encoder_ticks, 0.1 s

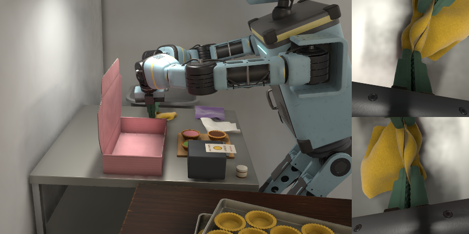R joints 91 26 -67 82 80 -89 -37, 549 -102 35, -7 26 -96, 100 -2 -8, 3. L joints 106 8 -92 66 97 -74 -35, 558 -29 38, -8 -27 -96, -100 2 8, 2. Torso joints 432. Base. Camera 460 1450 580, 0 -94 -35, -100 -1 3
3078,2345,1280,2982,2961,1036,1622,3,3259,2139,1000,2794,3153,1210,1650,2,432,0,0,2048

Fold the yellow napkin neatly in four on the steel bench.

3087,2362,1280,3017,2963,1031,1641,2,3274,2145,1000,2823,3147,1200,1677,0,432,0,0,2048
